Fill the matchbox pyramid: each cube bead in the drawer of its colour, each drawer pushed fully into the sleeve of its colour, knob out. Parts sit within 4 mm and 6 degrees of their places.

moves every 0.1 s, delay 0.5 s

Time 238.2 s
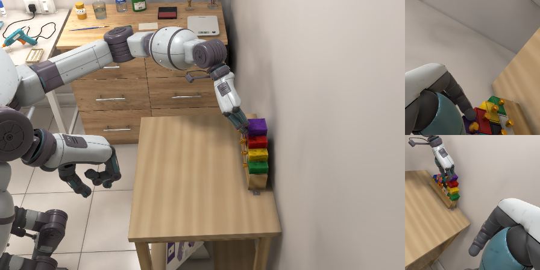C544 R447657375500600499589501546011t522536653i523580655m508554593e381674286 L534710480549587494487514598013t521465653i523417654m508446592e423693579

L457478520
L462479518i500501500
L472486513
L483492508
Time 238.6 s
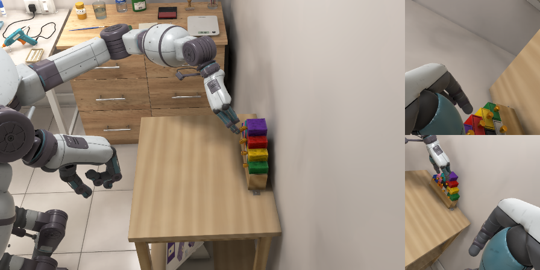C544 R447657375499600499589501546011t522536653i523580655m508554593e381673286 L524707482550587495487514598031t521476653i521404654m508446593e418692585

L493497503
L498499501
hold
hold
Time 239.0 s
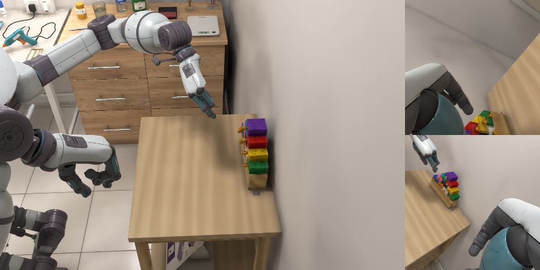C544 R447657375500600499589501546011t522536653i523580655m508554593e380673286 L505697489550586495487514598031t521477653i521406654m508446593e405689596

hold
hold
hold
hold
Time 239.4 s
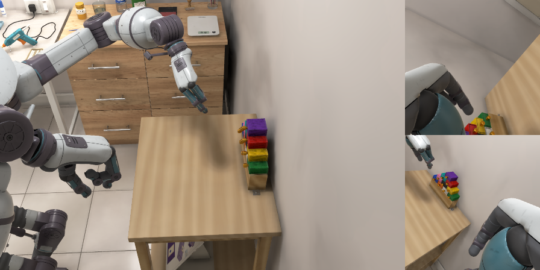C544 R447657375500600499589501546011t522536653i523580655m508554593e380673286 L501695491550587494487514598031t521477653i521406654m508446593e402688598

hold
hold
hold
hold
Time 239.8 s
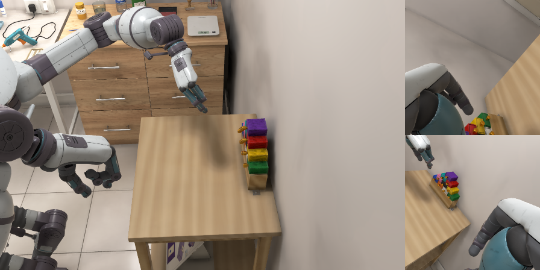C544 R447657375500600499589501546011t522536653i523580655m508554593e380673286 L500695491550587494487514598031t521477653i521406654m508446593e402688598

hold
hold
hold
hold
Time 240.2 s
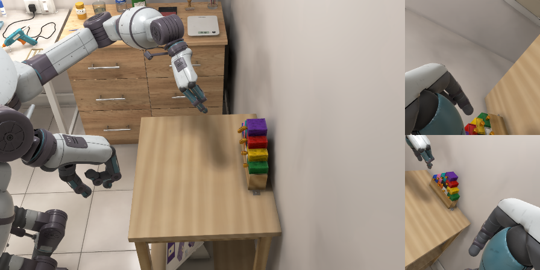C544 R447657375500600499589501546011t522536653i523580655m508554593e380673286 L501695491549587494487514598031t521477653i521406654m508446593e402688598

done
